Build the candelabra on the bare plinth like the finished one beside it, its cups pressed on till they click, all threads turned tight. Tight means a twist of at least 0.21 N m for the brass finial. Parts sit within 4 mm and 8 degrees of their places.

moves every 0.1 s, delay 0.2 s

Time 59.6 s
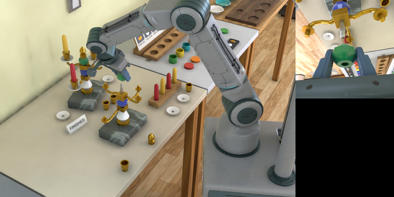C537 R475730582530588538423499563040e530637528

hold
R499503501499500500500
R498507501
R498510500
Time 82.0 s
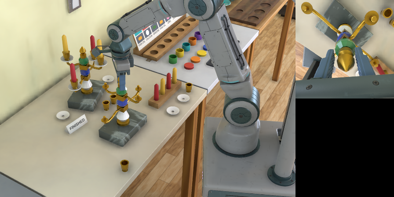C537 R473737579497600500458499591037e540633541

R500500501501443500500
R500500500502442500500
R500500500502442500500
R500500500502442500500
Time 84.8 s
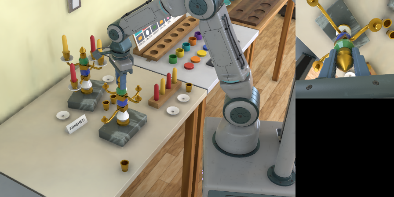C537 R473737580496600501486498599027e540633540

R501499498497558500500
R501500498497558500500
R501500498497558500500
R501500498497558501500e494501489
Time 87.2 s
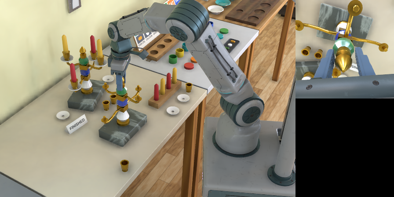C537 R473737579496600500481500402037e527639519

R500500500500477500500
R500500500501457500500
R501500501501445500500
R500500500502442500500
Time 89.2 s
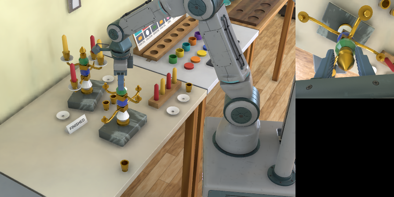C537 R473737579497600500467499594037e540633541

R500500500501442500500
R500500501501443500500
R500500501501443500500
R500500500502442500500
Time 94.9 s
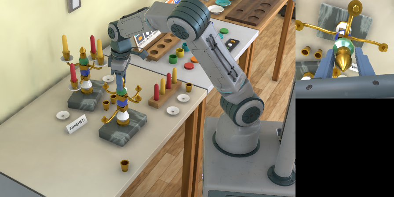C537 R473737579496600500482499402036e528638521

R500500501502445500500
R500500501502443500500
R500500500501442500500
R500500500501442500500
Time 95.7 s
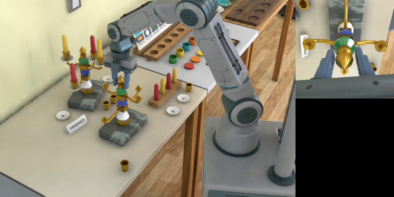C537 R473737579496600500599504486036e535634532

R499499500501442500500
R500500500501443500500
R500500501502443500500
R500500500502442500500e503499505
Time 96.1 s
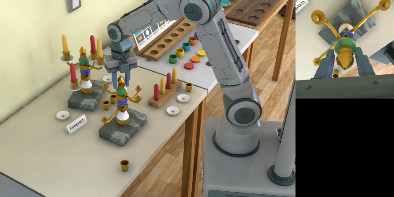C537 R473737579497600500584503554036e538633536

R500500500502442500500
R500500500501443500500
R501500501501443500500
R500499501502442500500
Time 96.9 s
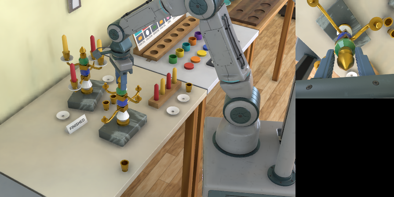C537 R473737579497600500433498574036e541632542

R500500500502442500500
R500500500502446500500
R500500500501465500500
R500500500500486500500
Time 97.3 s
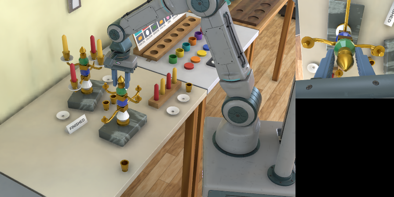C537 R473737579497600500401497514036e542632545

hold
R500500500500500500482
hold
hold
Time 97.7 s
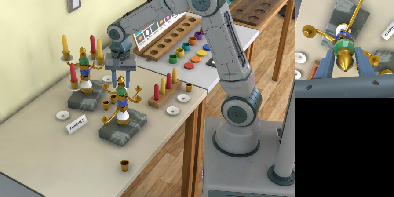C537 R473737579497600500400497501027e543632545

hold
R500500500500504500500
R500500500499522500500
R500500500499542500500
R500500500499553500500
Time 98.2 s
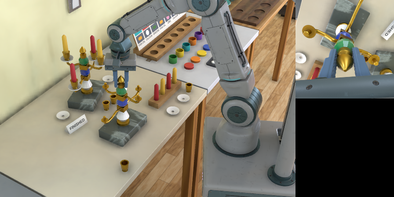C537 R473737579497600500400497506027e542632545

R501500500498555500500
R501500500498556500500
R501500500498556500500
R502500499498556500500
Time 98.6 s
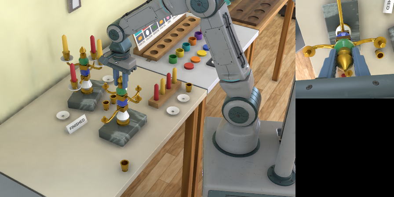C537 R473737580497600500430497571027e541632543

R502500499498556500500
R502500499497556500500e495501490
R502500498497555500500
R502499498497555500500
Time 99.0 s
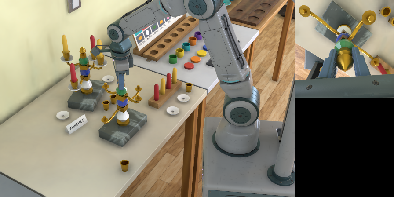C537 R473737580496600501511500599027e539633539

R502499498497556500500
R502499498497556500500
R501499497497556501500
R501499497498556501500
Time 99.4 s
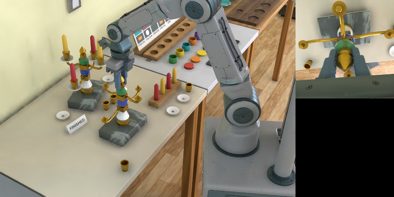C537 R473737580497600501578502562027e537633536

R501499497498552501500
R501499497498534501500
hold
R500499497499503501500
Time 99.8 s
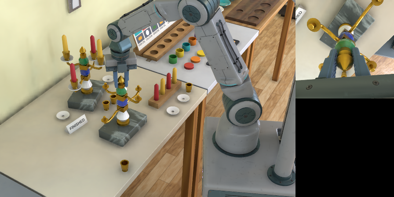C537 R473737580497600500600503501027e535634533

hold
R500499497499501501516
hold
R500499498500501500500
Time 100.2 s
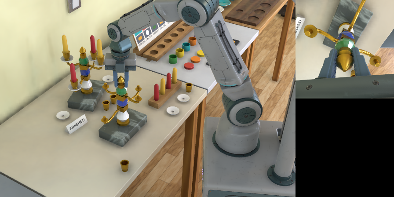C537 R473737580497600500600503498043e535634533

hold
R500500501500500500500
hold
hold
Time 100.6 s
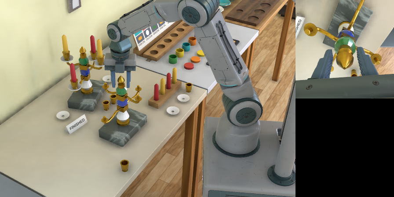C537 R473737579497600500600503498043e535634533

hold
R500493500
R500484500500500500532
R501471502500499500500
R502464506500498500500
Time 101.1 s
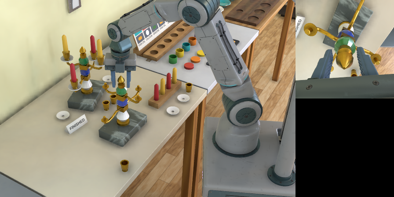C537 R473734579497600500600503498054e537633533

R504469515500497500500
R508482525500496500500
R514503533500495499500
R521521537500494499500
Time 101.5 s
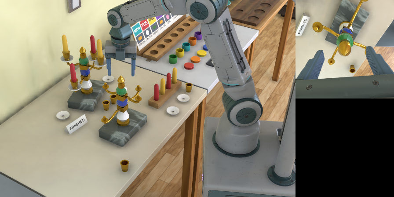C537 R475722585497600500600503502075e541631534

R527532536500493499500
R531535532500493500500
R536535526500493500500
R540533521501493500500
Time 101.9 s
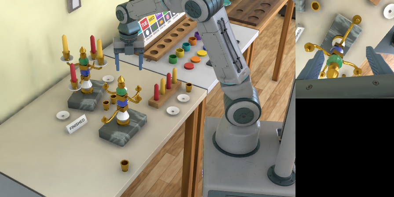C537 R485733600498600499599502511075e538634541

R544531515501494500500
R547530510500494499500
R547532505500493499500
R544535501500493499500
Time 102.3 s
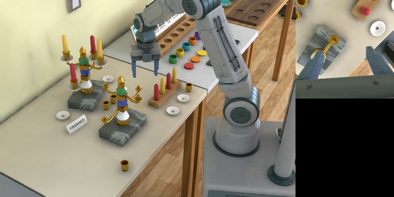C537 R500745606498600500598502519075e539634546

R538540498501494500500
R532545498501494499500
R524549500500494499500
R518548502500494499500
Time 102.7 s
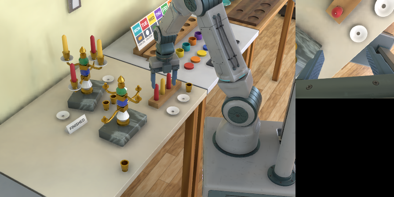C537 R518760607499600500596501528075e538636554

R511538502500496500500
R506525501
R502512501
hold
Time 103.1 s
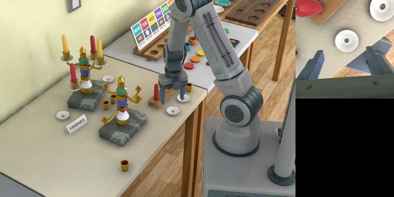C537 R524779607500600500594500535075e534643566

R500500500
hold
R500502500
R500510502
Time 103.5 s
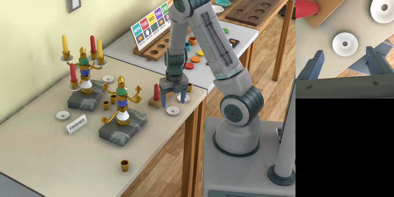C537 R525780607500600500594500535075e534643567

R501520503
R501524503
R501521501
R500514500501500500500
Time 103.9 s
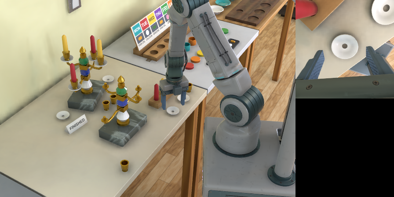C537 R525786608500600500594500535075e532647573

R500509500
hold
hold
hold
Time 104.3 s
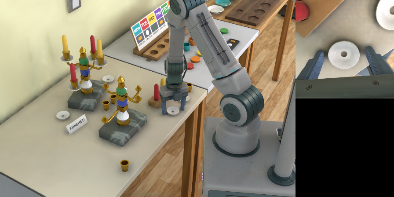C537 R525791608500600501594500535075e531650576

R500501500500500500473
hold
hold
hold
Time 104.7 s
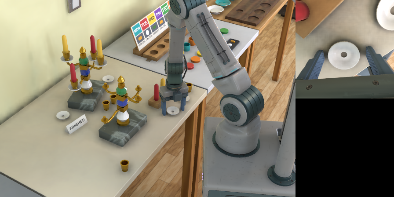C537 R525791608500600501594500534053e531650576

hold
R499501500500500500495
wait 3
R499493499
R498484498
R494470494e500482469
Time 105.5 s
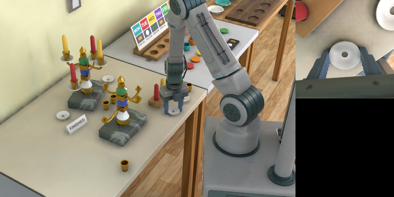C537 R525790608500600501594500535052e531649575

R490459488499500500500
R485453483
R483452481498500499500
R481453479
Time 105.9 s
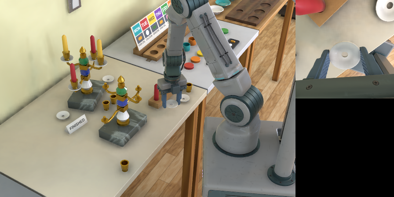C537 R520773603500600500594500535052e533641560

R479455478498500499500
R478456476
R476457475498500499500
R475459474
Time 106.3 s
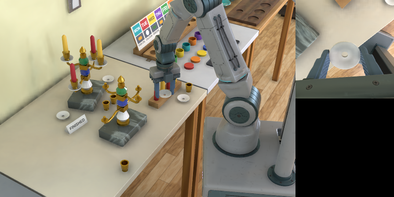C537 R513756595500600498594500535052e542632544

R474461473498500499500
R473463471
R471464469498500500500
R470468469
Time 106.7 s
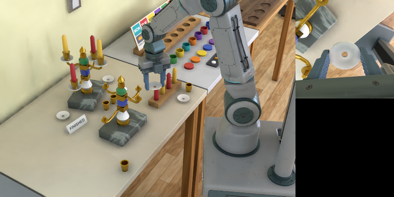C537 R502740584502600496594500535052e552628537

R471472470498500499500
R478479477
R485486485
R493493493
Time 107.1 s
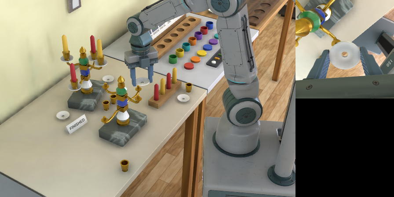C537 R491728572502600494594500535052e555627534

hold
hold
hold
R501508501
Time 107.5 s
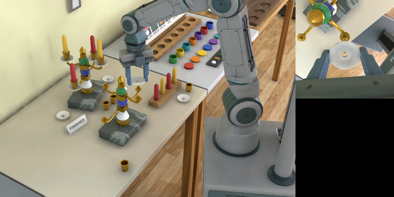C537 R489726570502600493594500535052e555627533

R501516501
R500525500
R500529500
R500525500
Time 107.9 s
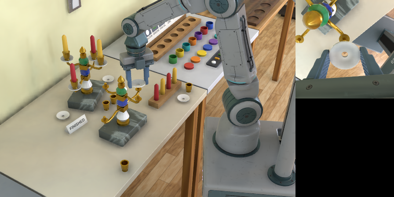C537 R489733570502600493594500535052e552628533

R500517501
R500512500
R501511500
R500511500
